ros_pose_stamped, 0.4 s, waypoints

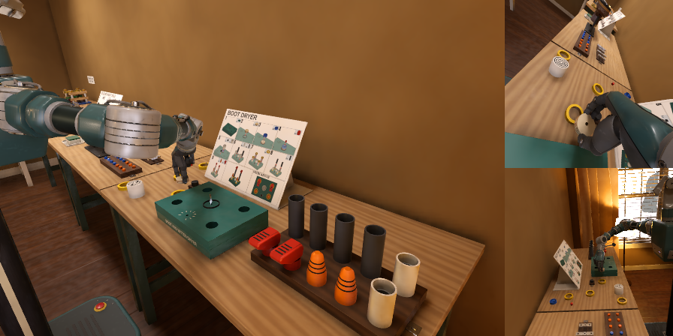R 436 -181 94, 0 0 -100, 28 96 0, 35, tips 15 22 124, 24 72 125, 6 72 125, -10 42 57, -22 41 52. Base. Camera -31 -1044 498, 63 68 -37, 72 -69 -5
pose: {position: {x: 0.4360, y: -0.1806, z: 0.0935}, orientation: {x: -0.141, y: -0.990, z: 0.001, w: 0.000}}
gripper: {position: 0.0353}
thumb: {thumb_x: 0.0152, thumb_y: 0.0218, thumb_z: 0.1241}
index: {index_x: 0.0240, index_y: 0.0725, index_z: 0.1252}
middle: {middle_x: 0.0061, middle_y: 0.0717, middle_z: 0.1251}
ring: {ring_x: -0.0100, ring_y: 0.0416, ring_z: 0.0568}
little: {little_x: -0.0216, little_y: 0.0411, little_z: 0.0516}
base: {forward: 0.0000, left: 0.0000, turn_left: 0.000}

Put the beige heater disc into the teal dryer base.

pose: {position: {x: 0.4293, y: -0.2754, z: 0.1163}, orientation: {x: -0.141, y: -0.990, z: 0.003, w: 0.002}}
gripper: {position: 0.0205}
thumb: {thumb_x: 0.0153, thumb_y: 0.0358, thumb_z: 0.1214}
index: {index_x: 0.0229, index_y: 0.0645, index_z: 0.1237}
middle: {middle_x: 0.0061, middle_y: 0.0648, middle_z: 0.1234}
ring: {ring_x: -0.0105, ring_y: 0.0421, ring_z: 0.0564}
little: {little_x: -0.0213, little_y: 0.0415, little_z: 0.0512}
